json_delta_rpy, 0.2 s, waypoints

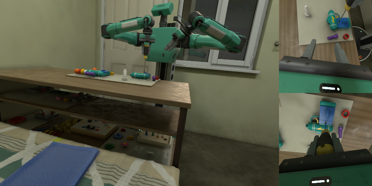R 460 70 958, 0 0 -100, -54 84 0, 33. L 539 268 987, -1 -67 -74, -100 0 1, 50. Camera 1447 623 921, -84 -49 -23, -52 85 8

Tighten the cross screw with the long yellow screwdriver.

{"right": {"position": {"x": -0.3, "y": 0.4, "z": 0.6}, "rotation": {"roll": 0.0, "pitch": 0.0, "yaw": 2.2}, "grip": 0.21}, "left": {"position": {"x": -0.1, "y": -0.1, "z": 0.2}, "rotation": {"roll": 0.1, "pitch": 0.0, "yaw": 0.0}}}
